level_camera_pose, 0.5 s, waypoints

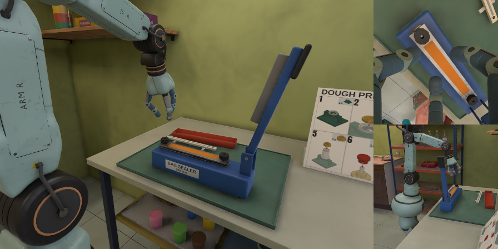R -71 195 686, 14 95 28, 99 -11 -12, 40, tips 0 -28 146, 24 14 147, -24 14 146. Base. Camera 423, 0 33 95, 100 -1 0
R482549422514595528599489488040t500500500i500500500m500500500 B500500500

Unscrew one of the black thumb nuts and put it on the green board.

R481571425501600500586500448040t500501500i498499500m501500500
